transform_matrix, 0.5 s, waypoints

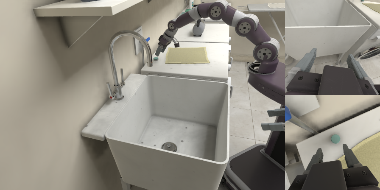R 377 -731 925, 25 -43 -87, -86 -52 1, 62. L 303 59 865, 38 -78 -50, -90 -43 -2, 94. Camera 986 418 1435, -30 -78 -55, -91 41 -8
right matrix: 0.453 -0.855 0.252 0.377 -0.741 -0.518 -0.428 -0.731 0.497 0.007 -0.868 0.925; gripper: 0.062
left matrix: 0.203 -0.902 0.381 0.303 -0.456 -0.431 -0.779 0.059 0.867 -0.016 -0.499 0.865; gripper: 0.094

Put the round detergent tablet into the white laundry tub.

right matrix: 0.445 -0.861 0.248 0.366 -0.742 -0.509 -0.437 -0.748 0.502 0.010 -0.865 0.925
left matrix: 0.202 -0.902 0.381 0.303 -0.456 -0.430 -0.779 0.059 0.867 -0.016 -0.498 0.865
